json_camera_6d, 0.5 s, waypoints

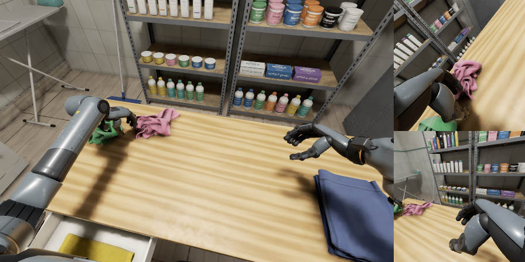R 277 46 540, -64 43 64, 13 -76 64, 45, tips 16 16 123, 26 77 125, 6 78 124, -15 78 121. L -296 -10 797, 0 64 76, -59 62 -52, 42, tips 17 -18 124, 26 -76 125, 6 -76 125, -15 -76 121. Base. Head 8 50. Camera 1496, 0 -64 -77
{"right": {"position": [0.277, 0.046, 0.540], "rotation": [-0.758, -0.490, -0.432, 0.130, -0.761, 0.636], "gripper": 0.045, "thumb": [0.016, 0.016, 0.123], "index": [0.026, 0.077, 0.125], "middle": [0.006, 0.078, 0.124], "ring": [-0.015, 0.078, 0.121]}, "left": {"position": [-0.296, -0.010, 0.797], "rotation": [0.807, 0.452, -0.380, -0.590, 0.616, -0.521], "gripper": 0.042, "thumb": [0.017, -0.018, 0.124], "index": [0.026, -0.076, 0.125], "middle": [0.006, -0.076, 0.125], "ring": [-0.015, -0.076, 0.121]}, "base": [0.000, 0.000, 0.000], "head": [0.139, 0.873]}

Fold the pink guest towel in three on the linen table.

{"right": {"position": [0.277, 0.046, 0.540], "rotation": [-0.758, -0.490, -0.432, 0.130, -0.761, 0.636], "gripper": 0.045, "thumb": [0.017, 0.017, 0.123], "index": [0.026, 0.077, 0.125], "middle": [0.006, 0.078, 0.124], "ring": [-0.015, 0.077, 0.121]}, "left": {"position": [-0.294, -0.008, 0.798], "rotation": [0.963, 0.211, -0.167, -0.269, 0.738, -0.619], "gripper": 0.039, "thumb": [0.017, -0.018, 0.124], "index": [0.026, -0.075, 0.125], "middle": [0.006, -0.075, 0.125], "ring": [-0.015, -0.074, 0.121]}, "base": [0.000, 0.000, 0.000], "head": [0.139, 0.873]}
